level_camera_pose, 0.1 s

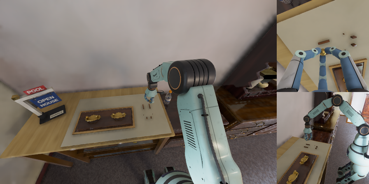R 102 633 505, 1 100 0, -65 0 -76, 12, tips 0 -14 146, 12 7 146, -12 7 146. Base. Camera 724, 0 72 69, 100 0 0
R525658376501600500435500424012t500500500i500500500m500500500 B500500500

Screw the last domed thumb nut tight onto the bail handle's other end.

R512658370500600500453500412000t500508496i489494494m510494494
